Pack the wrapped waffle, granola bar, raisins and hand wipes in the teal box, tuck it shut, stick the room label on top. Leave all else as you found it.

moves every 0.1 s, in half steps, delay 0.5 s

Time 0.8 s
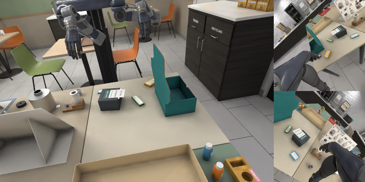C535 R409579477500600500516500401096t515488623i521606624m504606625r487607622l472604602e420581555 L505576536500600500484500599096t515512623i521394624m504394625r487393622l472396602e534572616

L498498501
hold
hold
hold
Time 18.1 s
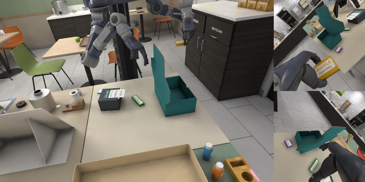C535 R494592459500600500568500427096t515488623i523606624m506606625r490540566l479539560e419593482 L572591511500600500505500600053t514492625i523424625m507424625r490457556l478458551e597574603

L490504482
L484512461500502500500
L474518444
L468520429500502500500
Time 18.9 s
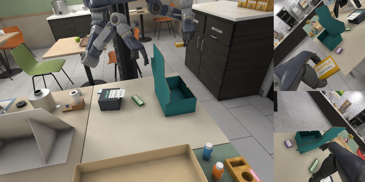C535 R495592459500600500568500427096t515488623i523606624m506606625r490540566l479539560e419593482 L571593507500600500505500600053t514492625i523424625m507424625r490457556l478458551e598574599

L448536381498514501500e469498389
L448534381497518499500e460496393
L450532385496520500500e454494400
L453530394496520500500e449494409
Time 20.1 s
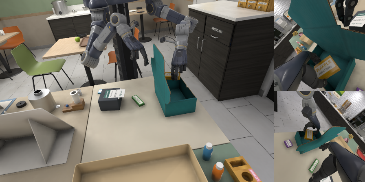C535 R495592458500600500568500427096t515488623i523606624m506606625r490540566l479539560e419593482 L543614440500600500533500594053t514492625i523424625m507424625r490457556l478458551e582570537

hold
hold
hold
L502498504
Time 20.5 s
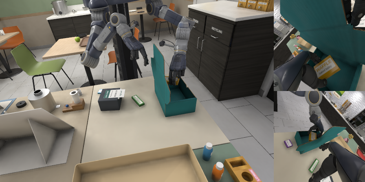C535 R495592458500600500568500427096t515488623i523606624m506606625r490540566l479539560e419593482 L540615434500600499538501592053t515492624i524424625m506424625r490457556l478458551e577569531

hold
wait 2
L499512503
L500530504
L500550504501500502500
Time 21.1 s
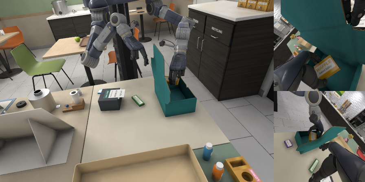C535 R495592458500600500568500427096t515488623i523606624m506606625r490540566l479539560e419593482 L540615434500600499538501592053t515492624i525424625m506424625r490457556l478458551e577570532

L500566504
L500574504498500501500e484530504
L499572503t500488500e484526502
L501562502
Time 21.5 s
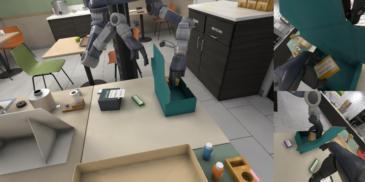C535 R495592459500600500568500427096t515488623i523606624m506606625r490540566l479539560e419593482 L540617434500600499538501592053t515492624i525424625m506424625r490457556l478458551e577570532

L500548504
L499530503
L499518503
hold
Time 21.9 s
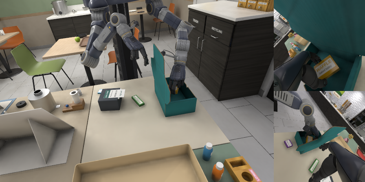C535 R495592458500600500568500427096t515488623i523606624m506606625r490540566l479539560e419593482 L540632435499600499538502592053t515492624i525424625m506424625r490457556l478458551e575576533

hold
L501498502
hold
R501500502500498500500t500504501i500493501m500496500 Lt500490500i499504500m500504499
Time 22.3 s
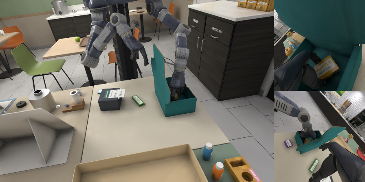C535 R495592458500600500568500427096t515488623i523606624m506606625r490540566l479539560e419593482 L540641434499600498538502592053t515493625i525424625m506425625r490457556l478458551e572581534

R500504500500492500500t500512501i500485501m500488500 Lt500497500i500501500m500501500
R498510496501484502500i501486501m500488500 Lt500501500i500499500m500499500
R497516493501476502500t500513500i501489500m500488500 Lt500502500i500498500m500498500
R496518491501468502500t500512500i500489500m500488500 Lt500503500i500497500m500497500
R495524489501460502500t500513500i500490500m500488500 Lt500504500i500496500m500496500
R496528486501454502500t500506500i500496500m500494500 Lt500506500i500489500m500489500r500500503l500501504
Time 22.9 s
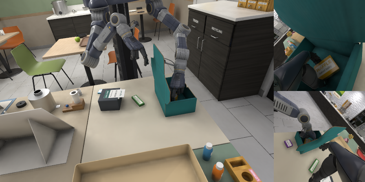C535 R495593458500600500569500427096t515489623i523604625m506606625r490540566l479539560e419593482 L540642434499600498538502592053t515493625i525424625m506424625r490457556l478458551e571581534

R496532484501450502500t500505500i500497500m500495500 Lt500502500m500490500r500501504l500501503
R493532483499448503500t500503500i500498500m500498500l500500499 L499496503t500498500i499493500r500502507l501502506
R490532480499448503500t501514499i499492499m500493499r500500498l500500498e491488493 L499482503r500501504l501501503
R487532479501446502500t500503500i500498500m500498500r500500499l500500499e493482488 L502462504r500500504l500500503
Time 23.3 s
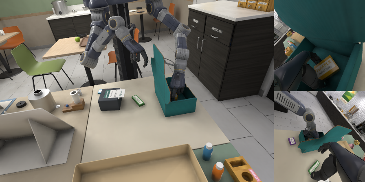C535 R495596457498600501580502440068t515505624i524586626m506590625r490540566l479539560e416594484 L540642434499600498538502592058t515495625i525422625m506422625r490457556l478458551e571581534

R485536474503446501500t500498500i500502500r500500501 L502444506r500500502l500500502
R485538469502448499500r500500501l500500501 L504434509t500499500r500500502
R485542465501452497500 L507428523r500500502e533474512
R486544462500456496500 L513422540500498500500r500500502l501500501
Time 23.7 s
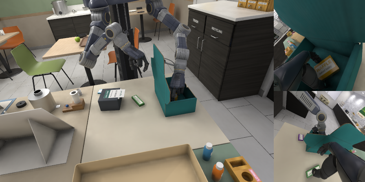C535 R493603453496600500596504474053t515513624i524580626m506581625r490540566l479539560e414595486 L540642434499600498538502592072t515499625i524411626m506412625r490459560l478460554e571581534

R490542465502464495500 L521426561498496501500r500501501
R493538468500470494500 L527432575498494501500r500501501
R497534473500478494500 L535440594500492500500
R500530478500486496500 L540444607500488500500e554498588
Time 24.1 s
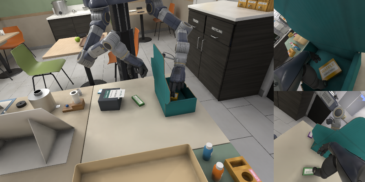C535 R490611447495600500599505514049t515515624i524579625m506579625r490540566l478539559e413591483 L541632435499600498538502592070t515496625i524411626m506411625r490459564l478460558e575578534

R502518488499492498500 L548446614500486500500e549496597
L551444617500484500500e540496600
L551444617503482501500e531496600
L552448615504480500500e524492598
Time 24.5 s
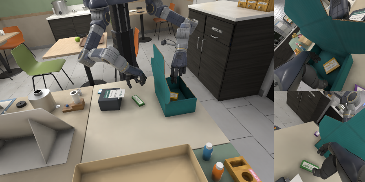C535 R488621438499600500591500541051t515514624i524580625m506579625r490540566l478539560e417589479 L545616447499600496535504593070t515496625i524411626m506411625r490460566l479460559e586575544

L551456611504480500500e514492596
L547464606505482502500e507494595
L541474593505486502500
L534484581505490502500
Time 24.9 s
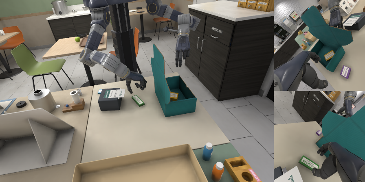C535 R488625435502600501588498548051t515514624i524580625m506579625r490540566l478539560e420587478 L555603470500600495525505597070t515496625i524411626m506411625r490460566l479460559e597574565

L525494565504492500500
L519498551504494500500
L510500528
hold
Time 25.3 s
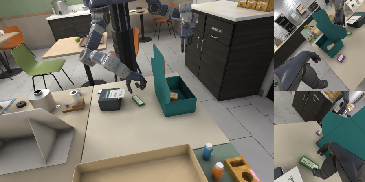C535 R488625435501600501588498548051t515514624i524580625m506579625r490540566l478539560e420588478 L566594495500600497511503599070t515496625i524411626m506411625r490460566l479460559e600573588

hold
hold
R498514501
R499530503 L499498503
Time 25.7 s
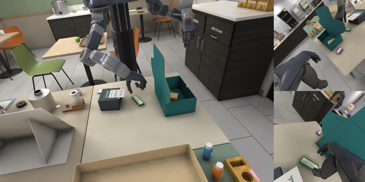C535 R488625435501600501588499547051t515514624i524580625m506579625r490540566l478539560e420588478 L572592509500600499504501600070t515496625i524411626m506411625r490460566l479460559e597575602

R501546502
R501556502
R501556502
R501550502e507506506
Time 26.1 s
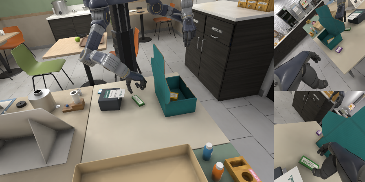C535 R488625435501600501588499547051t515514624i524580625m506579625r490540566l478539560e420588478 L573592510499600500504500600070t515496625i524411626m506411625r490460566l479460559e597575603

R498538501
R498524501
R499510503
hold
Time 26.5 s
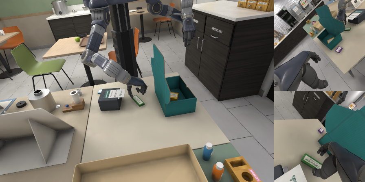C535 R489635435501600501588499547051t515514624i524580625m506579625r490540566l478539560e421591480 L573592510499600500504500600070t515496625i524411626m506411625r490460566l479460559e597575603

R498504501502500499500
Rt500501500
hold
Rt499505500i500496500m500496500
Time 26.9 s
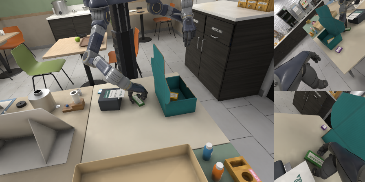C535 R489643435501600501588499548051t515514624i524580625m506579625r490540566l478539560e422592481 L573592510499600500504500600070t515496625i524411626m506411625r490460566l479460559e597575603

Ri500495500m500495500
Ri500495500m500495500
Rt499505500i500495500m501495500
Ri500495500m501495500
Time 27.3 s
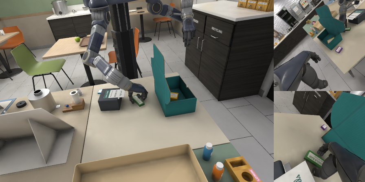C535 R489643435501600501588499547051t516514624i524580625m506579625r490540566l478539560e423592480 L573592510499600500504500600070t515496625i524411626m506411625r490460566l479460559e597575603

Ri500495500m500495500
Rt499500500i500495500m500495500
Ri500495500m500495500
Ri500495500m500495500
